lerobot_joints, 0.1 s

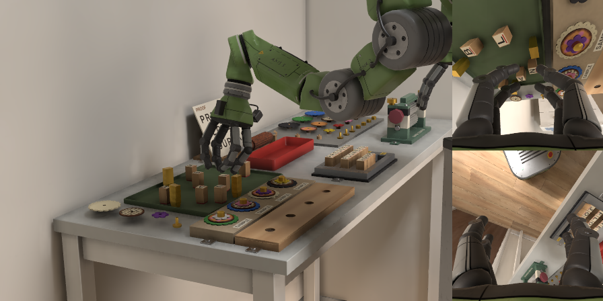R joints -10 -62 96 84 105 165 44, 341 -154 176, 0 0 -100, 34 94 0, 126, tips 18 -74 147, 18 74 147, -18 74 147, -18 -74 147. L joints 22 -32 70 69 33 -139 52, 364 402 81, -15 29 -94, -89 -46 0, 26, tips 18 21 146, 18 -21 146, -18 -21 147, -18 21 147. Torso joints 726. Base. Camera -1139 847 497, 93 -28 -24, -30 -95 -3
{"right_j1.pos": -9.6, "right_j2.pos": -61.6, "right_j3.pos": 96.2, "right_j4.pos": 83.8, "right_j5.pos": 104.7, "right_j6.pos": 165.0, "right_j7.pos": 44.4, "right_grip.pos": 100, "right_thumb_x.pos": 18.4, "right_thumb_y.pos": -73.8, "right_thumb_z.pos": 146.7, "right_index_x.pos": 18.4, "right_index_y.pos": 73.6, "right_index_z.pos": 146.7, "right_middle_x.pos": -18.4, "right_middle_y.pos": 73.6, "right_middle_z.pos": 146.7, "right_ring_x.pos": -18.4, "right_ring_y.pos": -73.6, "right_ring_z.pos": 146.7, "left_j1.pos": 22.0, "left_j2.pos": -31.7, "left_j3.pos": 70.1, "left_j4.pos": 69.5, "left_j5.pos": 32.9, "left_j6.pos": -138.9, "left_j7.pos": 52.0, "left_grip.pos": 21, "left_thumb_x.pos": 18.2, "left_thumb_y.pos": 21.1, "left_thumb_z.pos": 146.5, "left_index_x.pos": 18.4, "left_index_y.pos": -21.3, "left_index_z.pos": 146.5, "left_middle_x.pos": -18.4, "left_middle_y.pos": -20.7, "left_middle_z.pos": 146.8, "left_ring_x.pos": -18.4, "left_ring_y.pos": 21.0, "left_ring_z.pos": 146.8, "t1.pos": 726.0, "forward.pos": 0.0, "left.pos": 0.0, "turn_left.pos": 0.0}

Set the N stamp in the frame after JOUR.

{"right_j1.pos": -9.6, "right_j2.pos": -61.6, "right_j3.pos": 96.2, "right_j4.pos": 83.7, "right_j5.pos": 104.7, "right_j6.pos": 165.0, "right_j7.pos": 44.4, "right_grip.pos": 100, "right_thumb_x.pos": 18.4, "right_thumb_y.pos": -73.8, "right_thumb_z.pos": 146.7, "right_index_x.pos": 18.4, "right_index_y.pos": 73.6, "right_index_z.pos": 146.7, "right_middle_x.pos": -18.4, "right_middle_y.pos": 73.6, "right_middle_z.pos": 146.7, "right_ring_x.pos": -18.4, "right_ring_y.pos": -73.6, "right_ring_z.pos": 146.7, "left_j1.pos": 26.4, "left_j2.pos": -32.2, "left_j3.pos": 72.3, "left_j4.pos": 65.6, "left_j5.pos": 33.6, "left_j6.pos": -140.4, "left_j7.pos": 61.4, "left_grip.pos": 21, "left_thumb_x.pos": 18.2, "left_thumb_y.pos": 21.7, "left_thumb_z.pos": 146.3, "left_index_x.pos": 18.4, "left_index_y.pos": -21.2, "left_index_z.pos": 146.5, "left_middle_x.pos": -18.4, "left_middle_y.pos": -20.7, "left_middle_z.pos": 146.9, "left_ring_x.pos": -18.4, "left_ring_y.pos": 21.0, "left_ring_z.pos": 146.9, "t1.pos": 726.0, "forward.pos": -0.1, "left.pos": -0.1, "turn_left.pos": 0.0}
